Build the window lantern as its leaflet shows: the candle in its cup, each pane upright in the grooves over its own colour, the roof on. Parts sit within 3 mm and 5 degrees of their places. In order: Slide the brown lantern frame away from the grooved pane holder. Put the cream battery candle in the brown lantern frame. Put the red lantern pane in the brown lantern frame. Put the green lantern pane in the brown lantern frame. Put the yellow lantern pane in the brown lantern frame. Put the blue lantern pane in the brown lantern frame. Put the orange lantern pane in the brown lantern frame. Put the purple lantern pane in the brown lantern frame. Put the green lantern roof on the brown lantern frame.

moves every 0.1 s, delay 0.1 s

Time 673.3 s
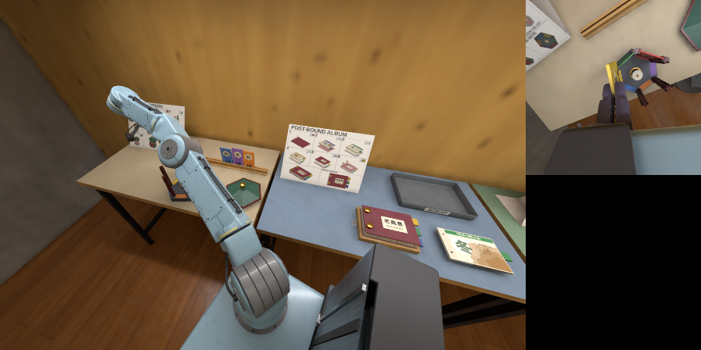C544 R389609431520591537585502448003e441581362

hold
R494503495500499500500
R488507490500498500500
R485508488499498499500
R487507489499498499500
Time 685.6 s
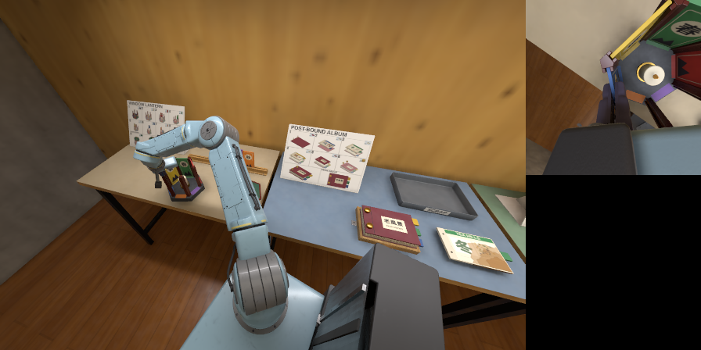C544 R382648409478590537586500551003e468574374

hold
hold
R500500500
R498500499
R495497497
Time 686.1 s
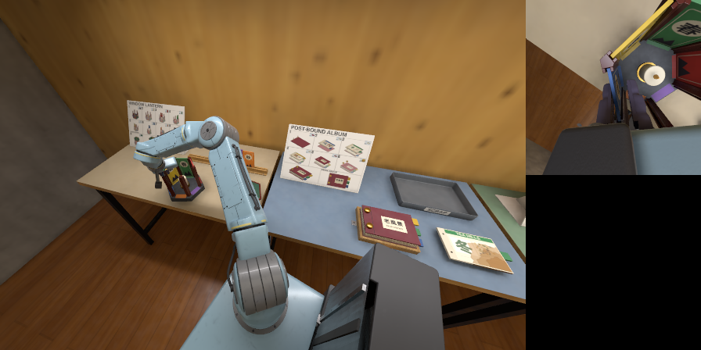C544 R382649409478590537586500551018e468574374

R496487497
R499475499
R505471502
R510476504500499500506
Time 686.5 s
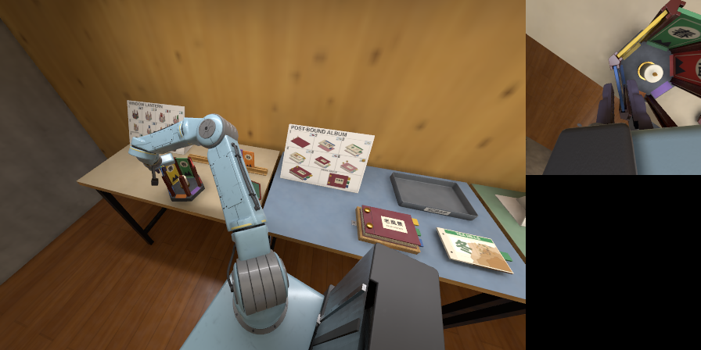C544 R381641408477590537586500551018e468571372

R523486510500495499500
R535494516499492499500
R543497520499491499500
R547498521499490499500
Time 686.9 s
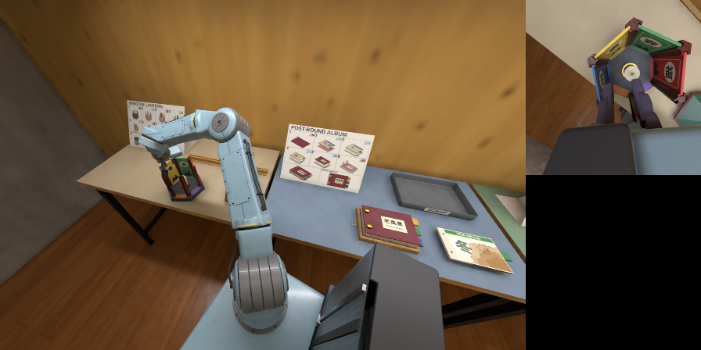C544 R392636413476591534581500558024e477567373

R549498521499489499500
R549499521499489499500
R547501521499490499500
R547501521499490500500
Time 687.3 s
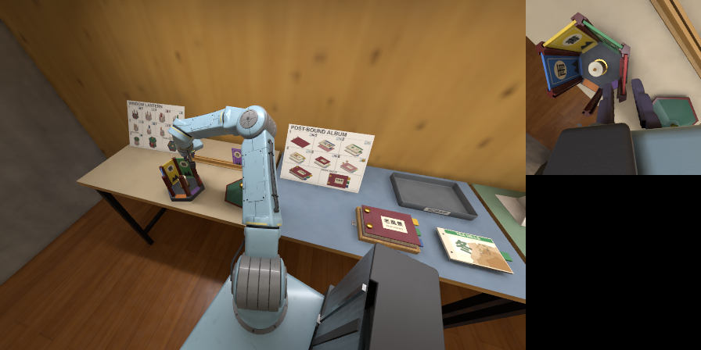C544 R413635422472591529571499570024e497567375

R548502521499490500500
R548503520500490500500
R547504521500489500500
R549505522500489500500
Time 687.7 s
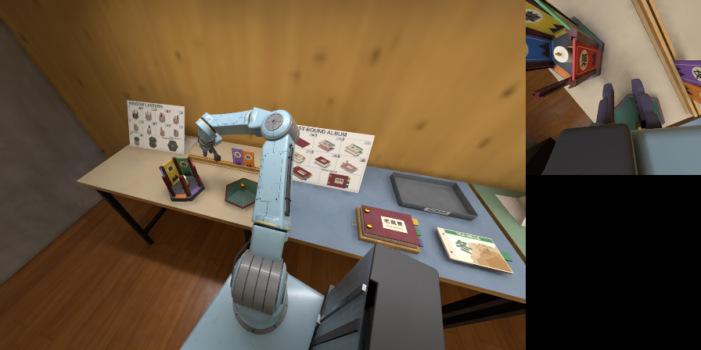C544 R434636432468592524559499581024e515570376

R547505521500490500500
R548507521500490500500
R547508520500490500500
R547508521500489500500
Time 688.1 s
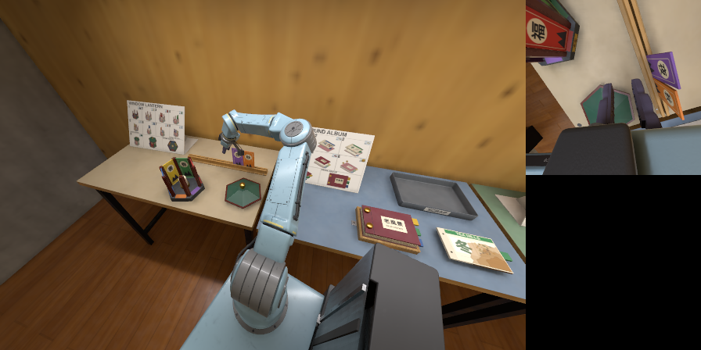C544 R451638440465592519548500588024e529577376

R547508520500489500500
R546509520500490501500
R538507516500492501500
R526505511500494500500
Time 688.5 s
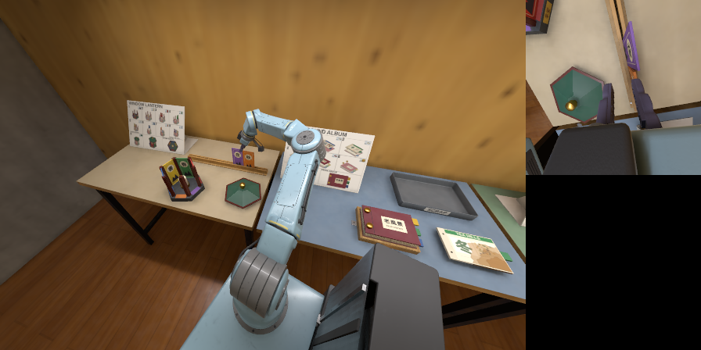C544 R474642450461591513532500595024e539586376

R513503506
R504501502501499500500
hold
R500500500500500500500
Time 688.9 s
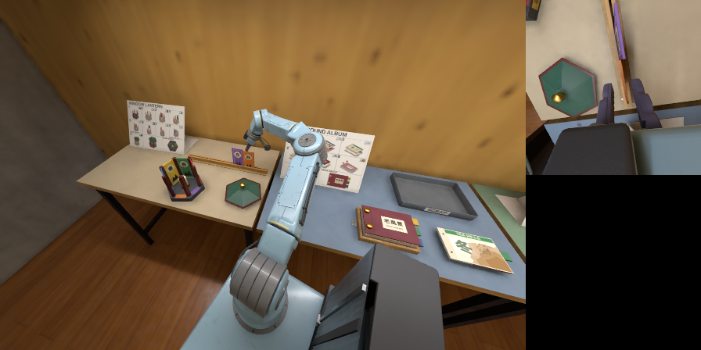C544 R479643452461591512528500596024e541588376

hold
R500500500
R500501500
R501510503
R501519505500500500494
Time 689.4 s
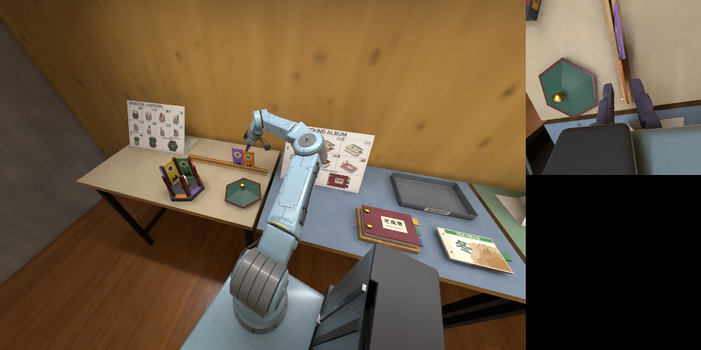C544 R479643452461591512528500596024e541589376

R501524505
R500521503
R500512502
R500504503500500500482
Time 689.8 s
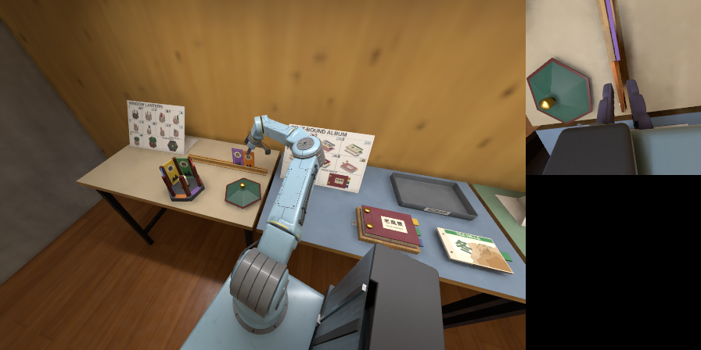C544 R479652454461591511528500596018e541594378

hold
hold
R501500500
R501498500
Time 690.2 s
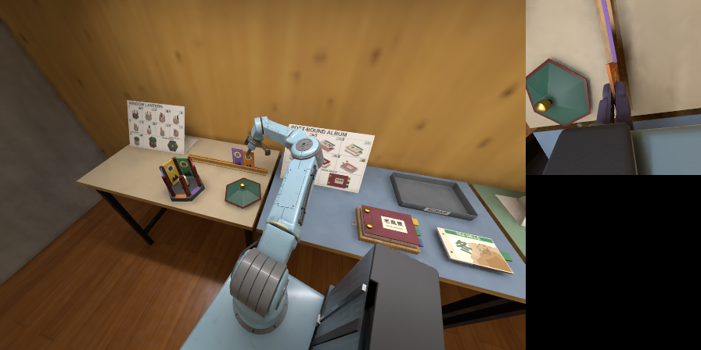C544 R479653454461591511528500596003e540595378

R500486500
R499472499499499499500
R499464492497494496500
R498464484493488492500
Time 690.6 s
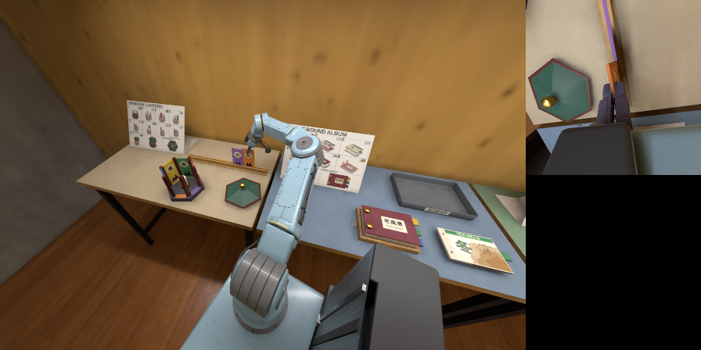C544 R480647454461591511527500596003e539591378

R498465475489480486500
R498466468487474480500
R498464464487470477500
R498465465488470476500
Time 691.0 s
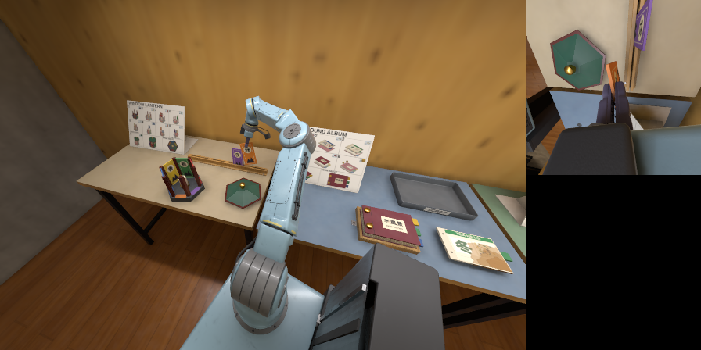C544 R479632444480597490501511599003e527578377

R498464466491470474500
R497464467493470473500e461464484
R492466468496470473500e464467482
R483472471498474477500
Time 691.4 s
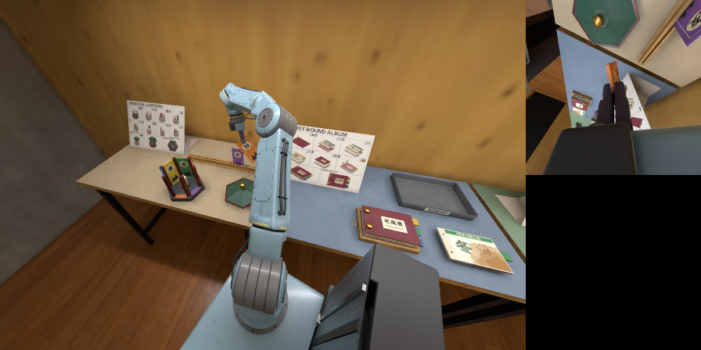C544 R478617430524594477467530589003e509562372

R468479472499489492500
R455487473499505508500
R449497478500513517500
R443503482501515519500
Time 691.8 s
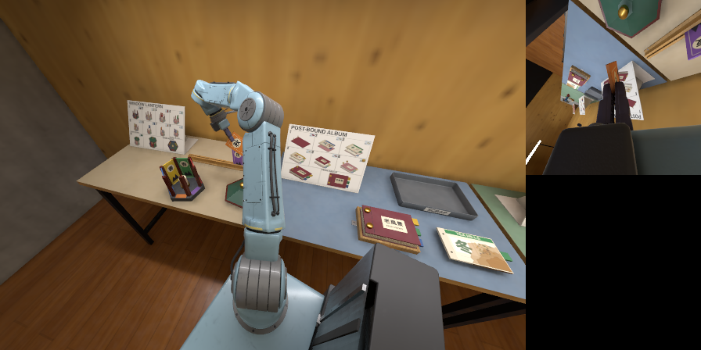C544 R466607417540590482456536582003e500554366

R442505484501515518500
R441506485502515519500
R441505485503515519500
R442504485504515519500e501513509
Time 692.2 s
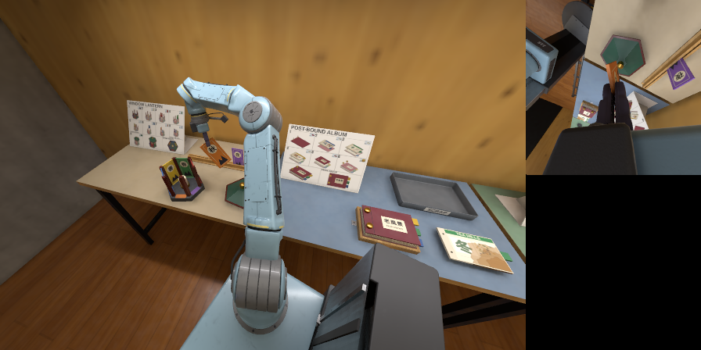C544 R441609410510597479466523591003e501559370

R440505485505516519500e499512508
R441504486505516518500
R441504487506515518500
R446504488506514517500
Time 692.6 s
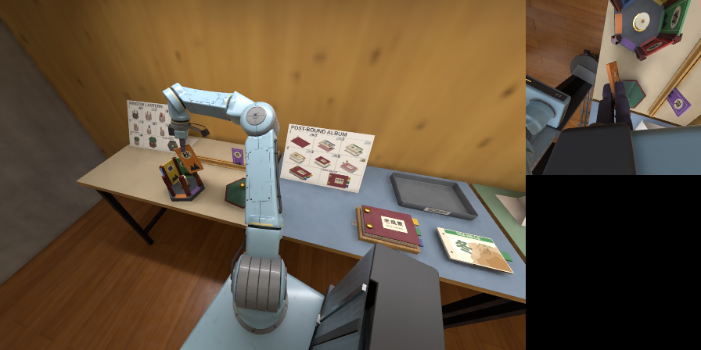C544 R416610403480597487483510598003e500564374

R458504490505511514500
R472505494504507509500
R485504497502504505500
hold
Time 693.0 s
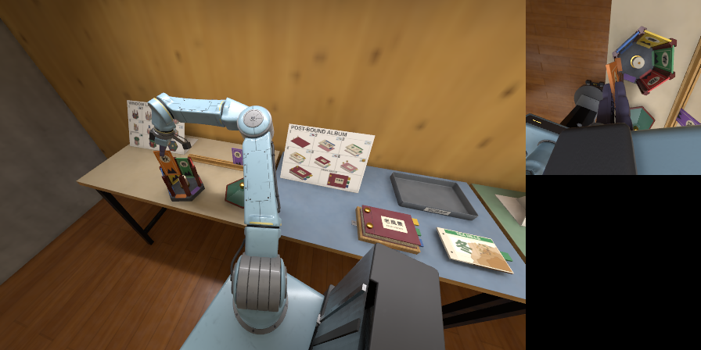C544 R398612399461592498497501600003e496567376

hold
hold
hold
R501502500
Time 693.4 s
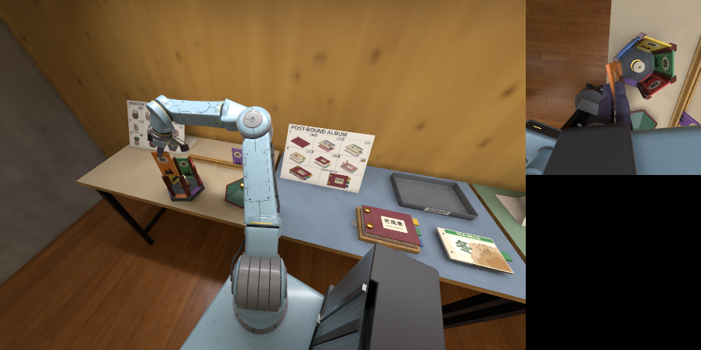C544 R397612399459591499499500600003e496568376

R503504501
R502506501
R501506500
R500506500
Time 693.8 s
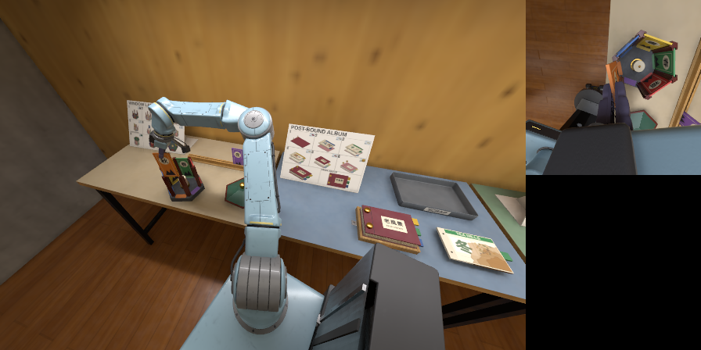C544 R397614399459591499499500600003e497568376

R500505500
R500504500
hold
R500500500
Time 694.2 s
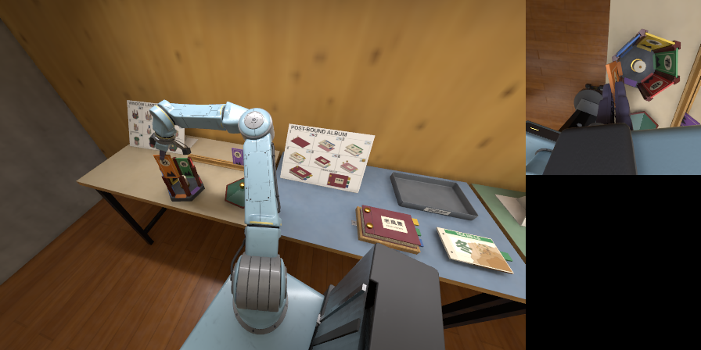C544 R397617399459591499499500600003e497569377

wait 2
R500508500
R500520500
R500533500
R500543500
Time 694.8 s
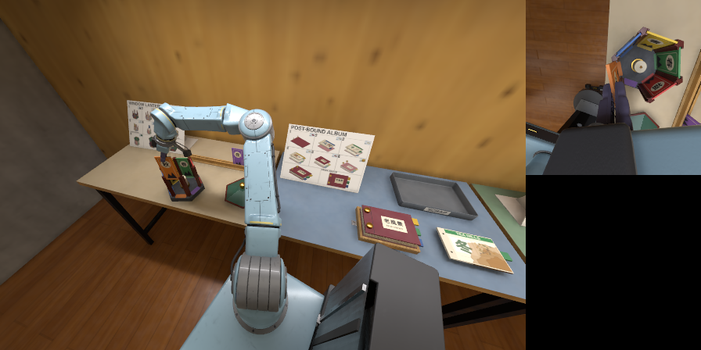C544 R397620399459591499499500600003e497571378

R500547500
R500546500e500525511
R500539500e500522509
R501528500e499515506
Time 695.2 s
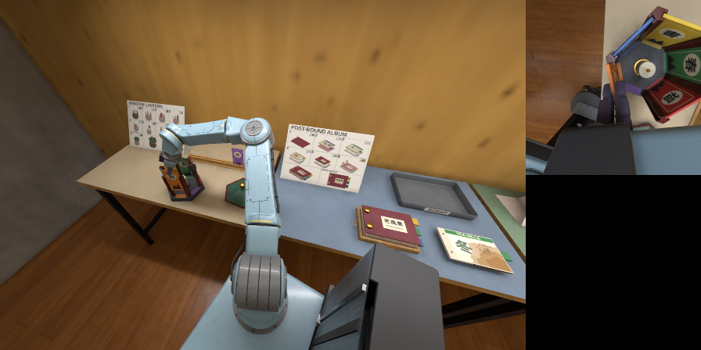C544 R397640399459591499499500600003e498581382

R501517500e499509503
R500508500501500500512e499506502
R500503500e499502501
hold
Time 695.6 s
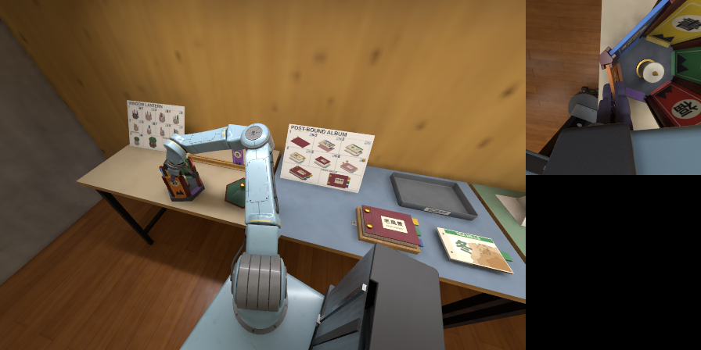C544 R397648399459591500499500600006e497586384

R500501501
hold
R500500498
R500499495
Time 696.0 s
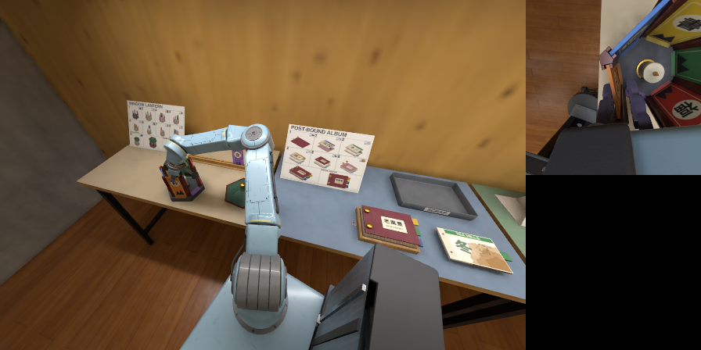C544 R397649399459591500499500600018e497586384

R500490495
R500477498
R503472502
R507474506500501500506
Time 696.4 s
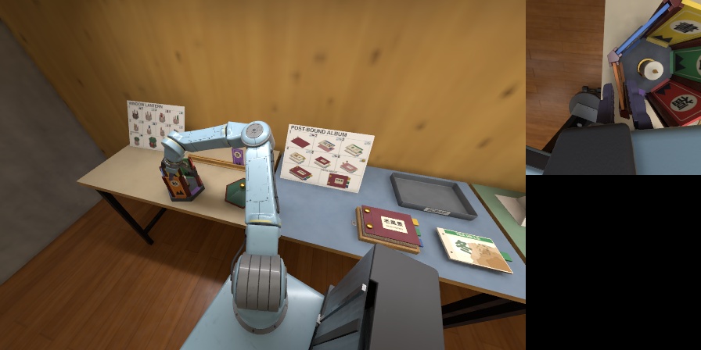C544 R398643398459591500499499600018e498583383

R517482515499502500500
R527491525499503500500
R535497532500505500500
R538498534500505500500
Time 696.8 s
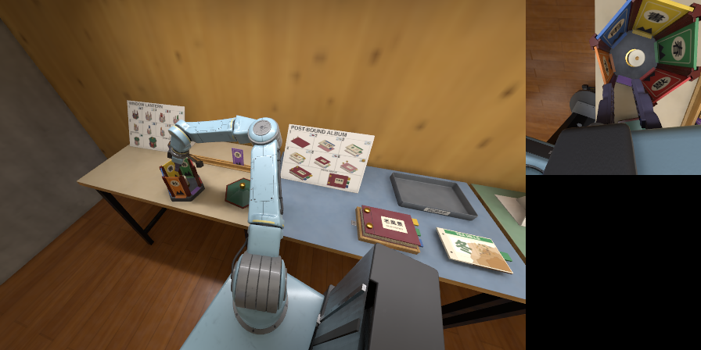C544 R406636406459591501503500600024e504579382

R540499535500505500500
R541501537500505500500
R540503536500505500500
R540504535500505500500
